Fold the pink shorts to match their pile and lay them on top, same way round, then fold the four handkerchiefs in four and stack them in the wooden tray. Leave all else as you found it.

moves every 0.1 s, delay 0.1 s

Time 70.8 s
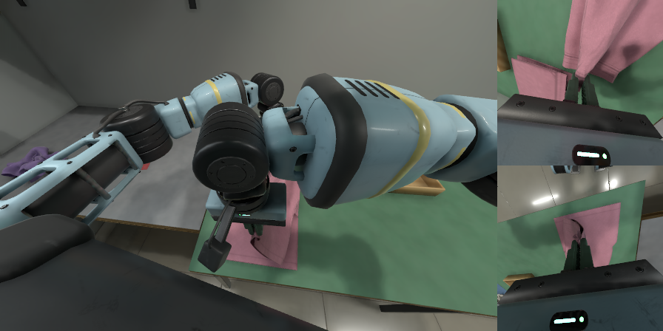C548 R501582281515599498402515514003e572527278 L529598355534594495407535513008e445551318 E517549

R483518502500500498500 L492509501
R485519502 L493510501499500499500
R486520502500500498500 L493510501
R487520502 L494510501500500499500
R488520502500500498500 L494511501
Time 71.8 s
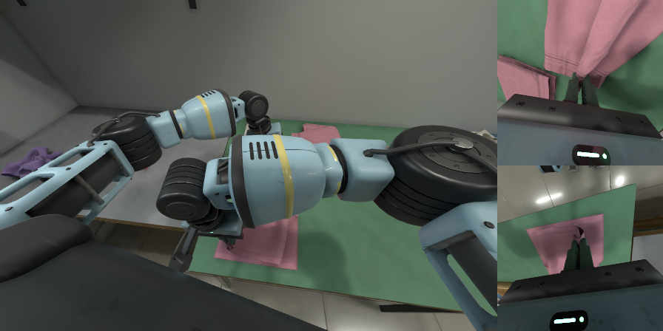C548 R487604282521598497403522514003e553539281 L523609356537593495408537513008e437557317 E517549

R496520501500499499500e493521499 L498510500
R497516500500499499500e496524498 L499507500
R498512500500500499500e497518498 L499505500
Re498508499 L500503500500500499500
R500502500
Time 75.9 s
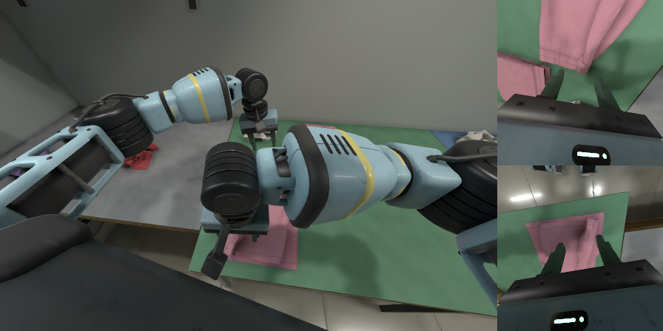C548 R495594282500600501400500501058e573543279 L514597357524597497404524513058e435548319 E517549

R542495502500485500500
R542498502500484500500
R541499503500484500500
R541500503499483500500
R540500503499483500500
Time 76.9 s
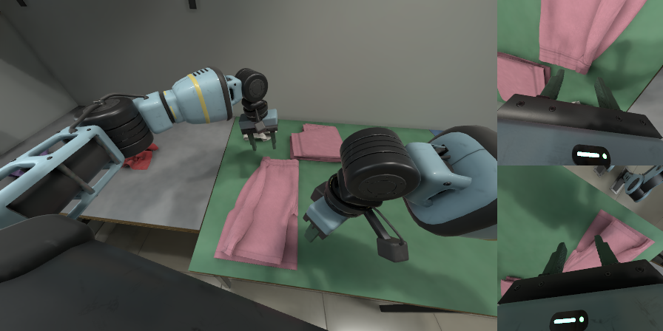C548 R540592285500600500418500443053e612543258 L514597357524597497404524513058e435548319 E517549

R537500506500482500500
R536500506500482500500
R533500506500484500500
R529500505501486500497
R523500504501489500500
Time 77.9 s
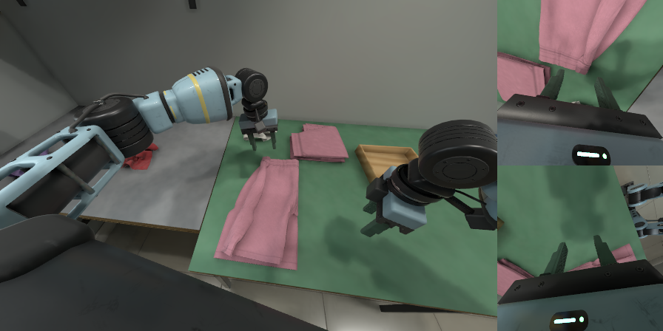C548 R567592290499600500451500413050e626543240 L514597357524597497404524513058e435548319 E517549

L507501499501500505500
L509502499501500507500
L510503498501500509500
L509505498502500510500
L508506498502500511500
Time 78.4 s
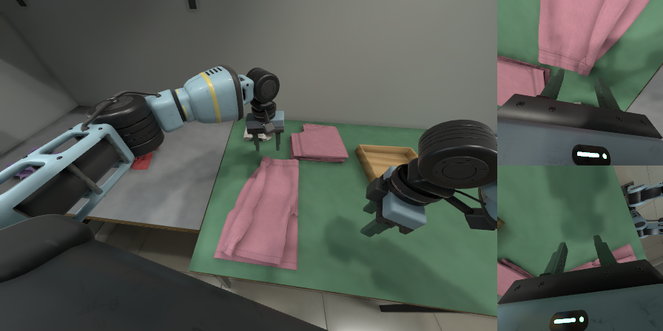C548 R567592290500600500451500413050e626543240 L518598357514599498402515514058e443546318 E517549

L505507499501500511500
L504508499501500511500
L503510499502500511500
L502511499502500511500
L499512500502500511500
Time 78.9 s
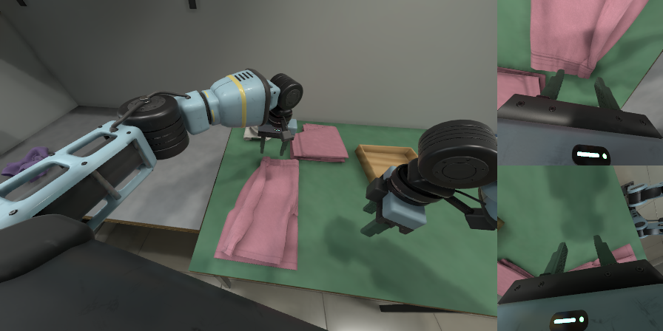C548 R567592290500600500451500413050e626543240 L521602356494600501401494514058e458545315 E517549

L498514500502500511500
L498516500501500508500
L497517500
L496517501
L496515501500500500500
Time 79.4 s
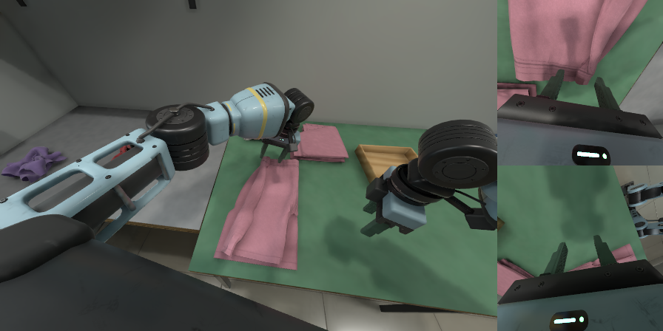C548 R567592290500600500451500413050e626543240 L520610356479598503403478514058e467549312 E517549

L498509501
hold
hold
L497500500
L493500501
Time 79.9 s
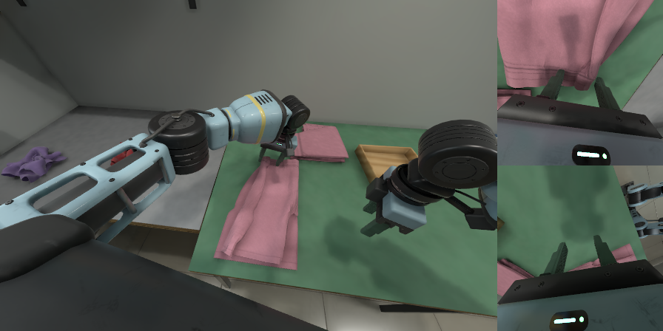C548 R567592290500600500451500413050e626543240 L519614356479598503403478514058e467551311 E517549

L489500501
L488500501
L486500502
L485501502e484496506
L484501502
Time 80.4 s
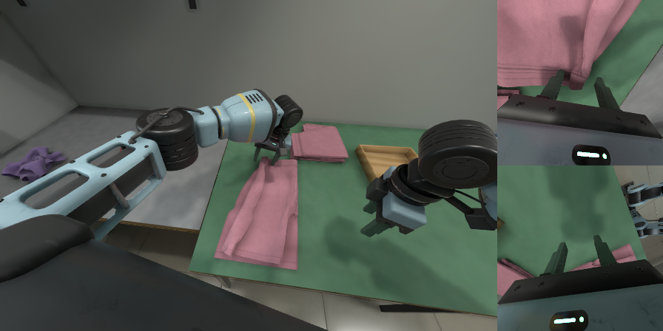C548 R567592290500600500451500413050e626543240 L513614357479598503403478514058e460551314 E517549

L484500502
L484500502
L484500502
L484500502
L484500502
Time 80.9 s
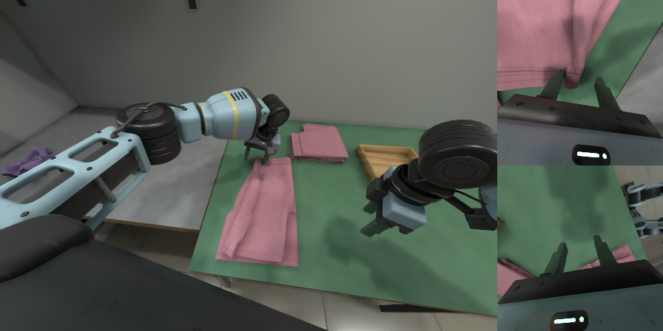C548 R567592290500600500451500413050e626543240 L505614358479598503403478514058e451550317 E517549

L485500502
L487499502
L488495502
L490490501
L493487501
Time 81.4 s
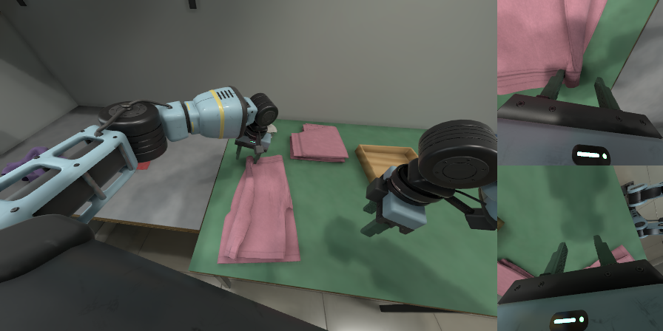C548 R567592290500600500451500413050e626543240 L497614359479598503403478514058e443549318 E517549

L496485500
L499485500
L500485499
L500485499
L500485499e500489501
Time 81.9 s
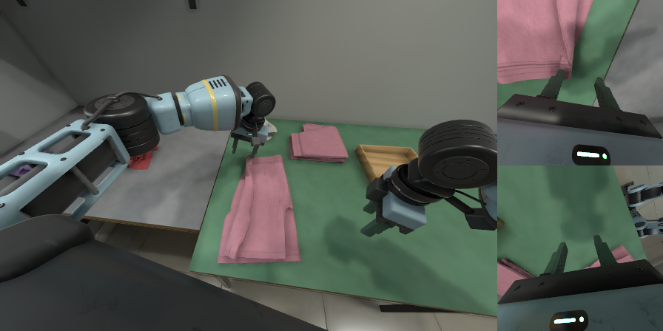C548 R567592290500600500451500413050e626543240 L495606359479598503403478514058e440546319 E517549

L500486499
L500487499
L500489499
L500492499
L500496499
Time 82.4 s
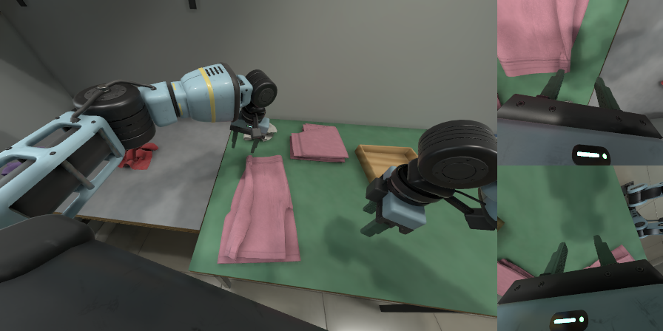C548 R567592290500600500451500413050e626543240 L495599359479598503403478514058e439541319 E517549

hold
hold
hold
L496499497500504500500
L491498494499508499500
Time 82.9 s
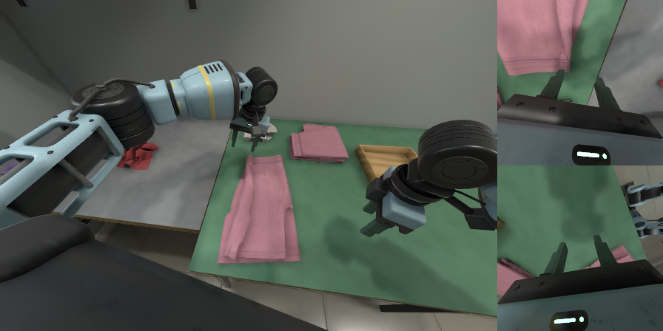C548 R567592290500600500451500413050e626543240 L495598358479598503403478514058e439541319 E517549

L487497492498511498500
L485496490498513498500
L483496489498515499500
L482496488498517499500
L481495487498518498500
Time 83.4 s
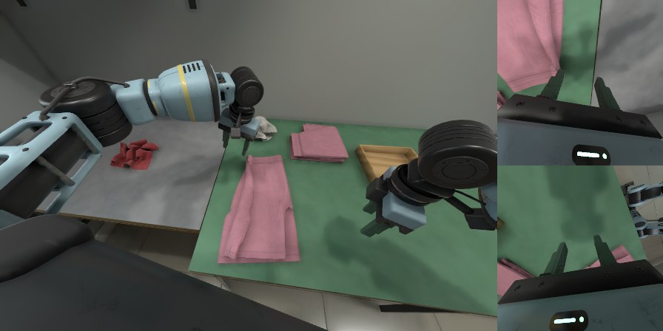C548 R567592290500600500451500413050e626543240 L487596353482598505409481538058e427540319 E517549

L481495487497517498500
L481495487497517498500e472495494
L481495487497517498500
L481495487497517498500
L482496487497517498500
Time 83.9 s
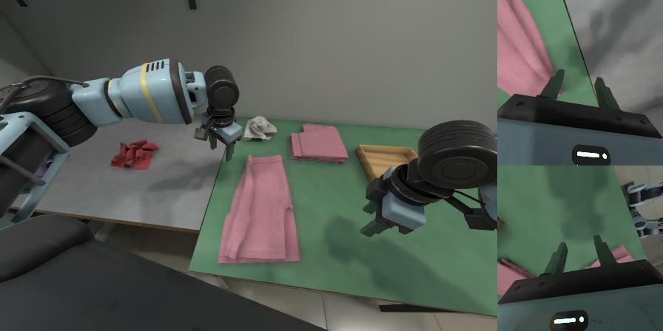C548 R567592290500600500451500413050e626543240 L477593346488599506426487566058e412539316 E517549

L482496488498517498500
L481496487498517498500
L481496487497517498500
L481495487497517499500
L481495487498517499500
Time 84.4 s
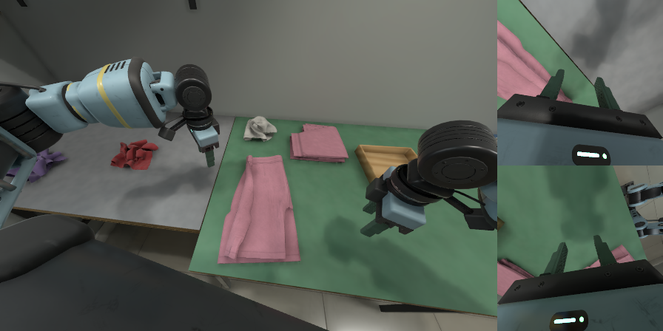C548 R567592290500600500451500413050e626543240 L466591339494600505451493587058e398539311 E517549

L481495487498517498500
L481496487497517498500
L482496487497517498500e479496486
L483496488498516499500
L485496489498514499496
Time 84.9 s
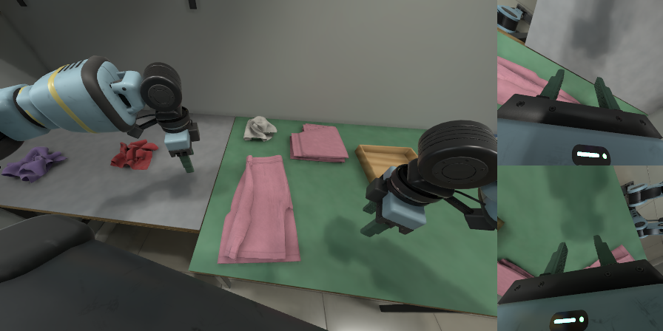C548 R567592290500600500451500413050e626543240 L456588332498600502481498598058e386538304 E517549

L488496491498511499500
L490497493499508499500
hold
L498500499500501500500
hold
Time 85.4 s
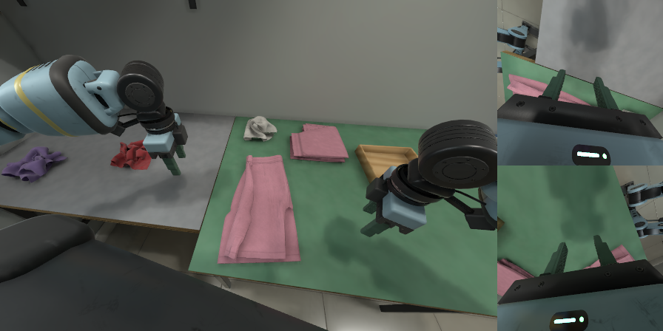C548 R567592290500600500451500413050e626543240 L451587329500600500497500600054e379538299 E517549

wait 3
B500499500
B502495502
B504490504
B506485505
B508480507
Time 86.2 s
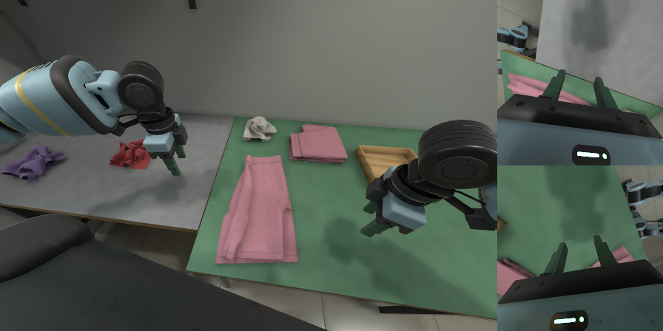C548 R567592290500600500451500413050e626543240 L451587329500600500497500600054e379538299 E517549

L501500500 B510475509
B511471510
B512469510
B514467511
B514465512
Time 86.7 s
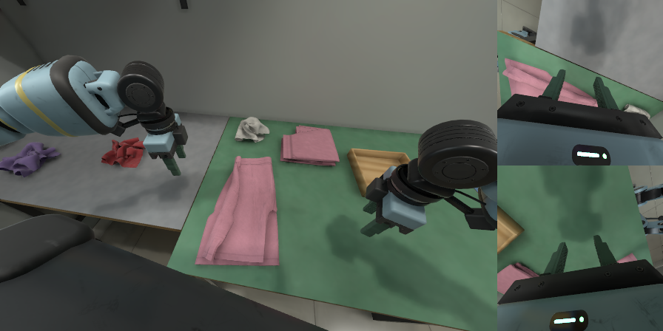C548 R567592290500600500451500413050e624543239 L451587329500600500497500600054e378538299 E517549

B514464513
B515464513
B515464513
B514465512
B513468511
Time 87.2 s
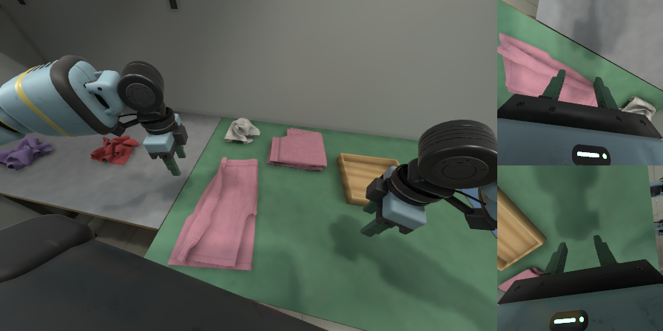C548 R567592290500600500451500413050e624543239 L451587329500600500497500600054e378538299 E517549

B511471510
B510474509
B508478508
B507483506
B505488504
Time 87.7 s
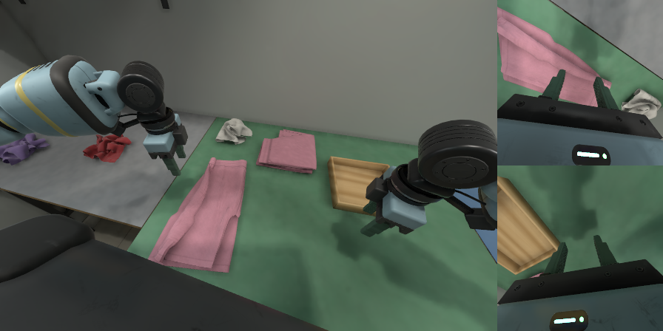C548 R567592290499600500451500413050e625543240 L451587329500600500497500600054e378538299 E517549

B503494502
B503498501
B512500502
B528501504
L501502503499500500500 B543502505
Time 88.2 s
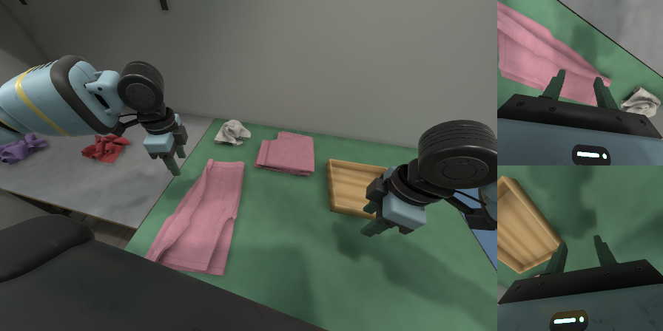C548 R567591290500600500451500413050e627544240 L451587329500600501497499600054e380538299 E517549

B552502506
B555502506
L500499500 B552501506
B542501505
B529501503
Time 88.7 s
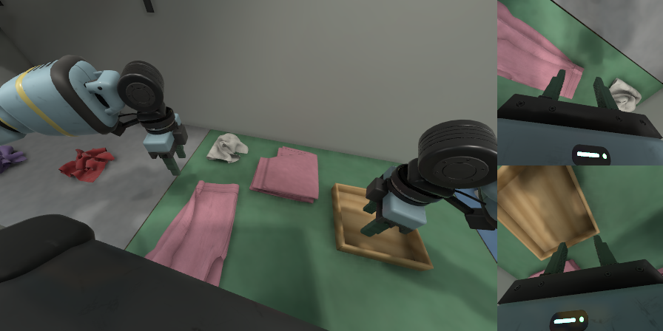C549 R567592289500600500451500413050e626543237 L451587329500600500497500600054e379538296 E517549

L499499497 B512501501
hold
hold
hold
hold
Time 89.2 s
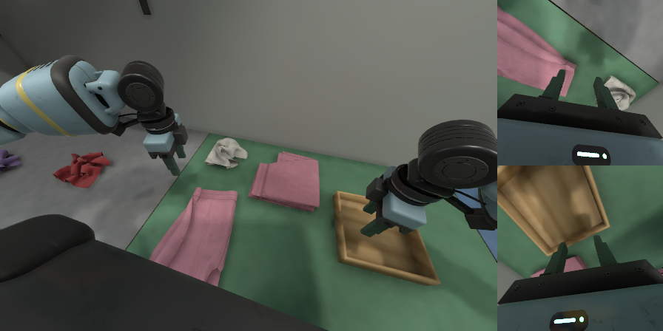C548 R567592290500600500451500413050e626543241 L451587329500600500497500600054e380538299 E517549

hold
hold
hold
hold
R490500504500498502500 L501501499499501500500
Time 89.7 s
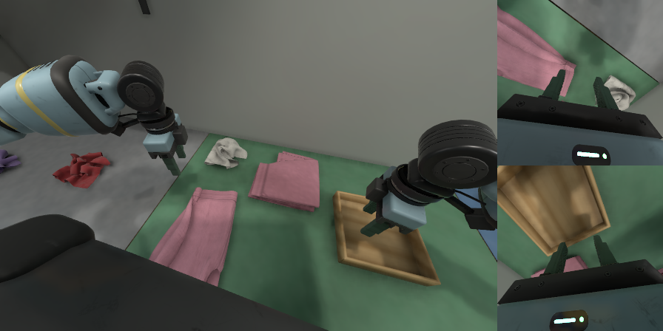C548 R567592290500600500451500413050e626543240 L451587329500600500497500600054e379538299 E517549

R479500508500496504500 L501501497
R468501512500495506500 L501502495498502499500
R462501514500493507500 L502503494497503499500
R458501516500492508500 L503504494497504499500
R455502517500492509500e476506527 L504505494497504499500
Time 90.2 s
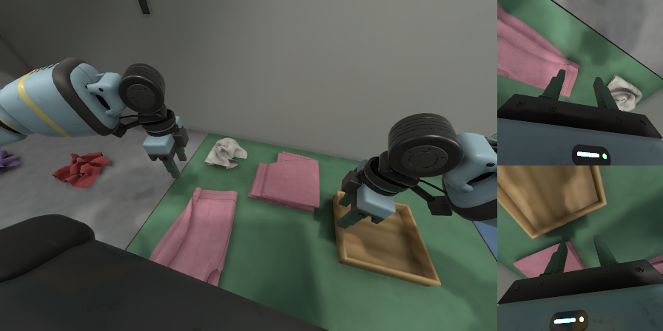C548 R552592295490600499460495409050e621545248 L452588326501600496501504600054e380538299 E517549

R454503517500492509500e475506526 L504507494497504499500
R454503516500492509500e473507525 L504508495496504498500
R455503515500491509500e474509522 L504508495496503498500
R455503515500491509500e472510521 L504508495497503499500
R456504514500492509500e472511519 L505510496497504499500
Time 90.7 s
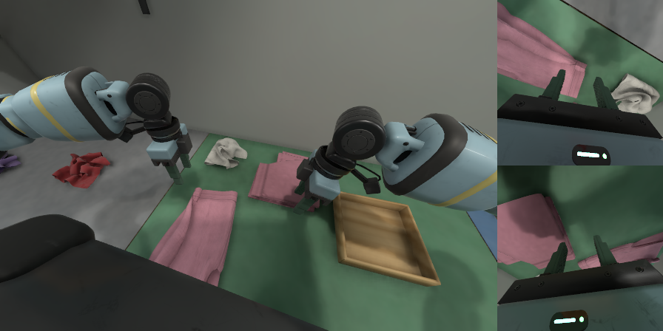C548 R527593304474596495476489404050e607549262 L454592323503599490508510599054e380540299 E517549

R456504514500492510506e473511516 L505510497497504499500
R457505514501492509500 L505511497497503499500
R457506513501493507500 L505511497497503499500
R458510512500496505500 L505513497
R460515512500499502500 L506514499
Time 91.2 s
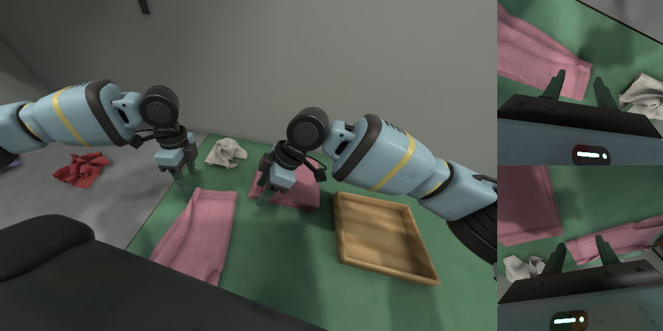C548 R503596311461591490492486401056e590555272 L457598322504599484514515598054e382543301 E517549

R464518512 L506515499
R468518510 L505514499500500500503
R475517508e476504505 L504511500
R482513506 L503509500
R491506504501500500500 L502505500
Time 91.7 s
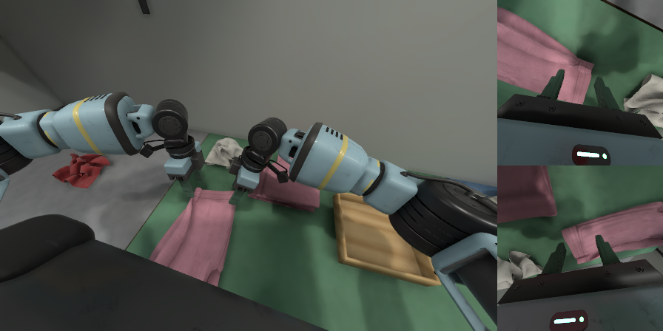C548 R486605316460591490492486401056e572559277 L460605321504599484514515598057e385546303 E517549

R497502501
hold
hold
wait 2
R499502501 L504502499
R498504501 L508504499
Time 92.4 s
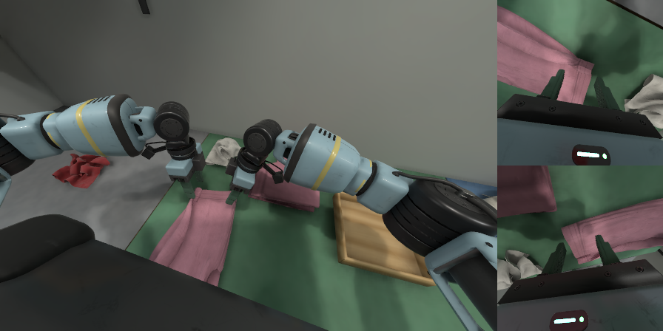C548 R484606317460591490492486401056e570560278 L460606321504599484514515598057e385546303 E517549

R497507502 L512507498
R496510503 L513510498
R496511502 L510512498
R498512501 L506513499
R500513501 L503514500e504503502
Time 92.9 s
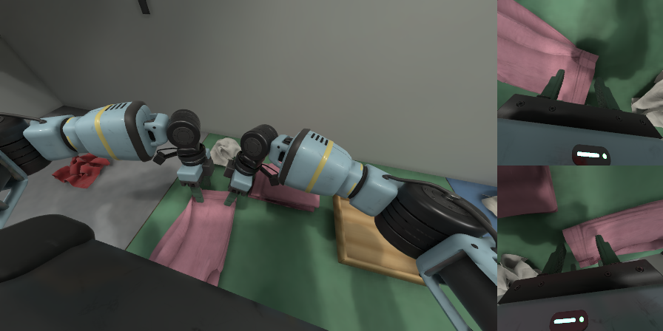C548 R483611318460591490492486401056e567562277 L466610320504599484514515598057e389549306 E517549

R500514500 L501515500
R500512500 L500512500
R500509500 L500510500
L500505500
R500504500
